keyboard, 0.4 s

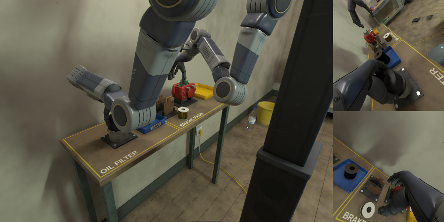R 53 278 931, 0 100 0, -73 0 68, 77, tips 15 1 125, 21 93 126, 4 93 126, -13 92 122, -28 94 108. L -216 396 718, -1 100 0, -70 -1 -71, 71, tips 16 -5 125, 22 -91 125, 4 -91 126, -12 -84 122, -26 -86 110. Base. Camera 496, 0 44 90, 100 0 0

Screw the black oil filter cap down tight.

R> s1 L> d2 r1 w1 q48 z11 thumb -1 2 0 index -1 -3 0 middle 0 -1 0 ring 0 -6 0 little -1 -4 -2
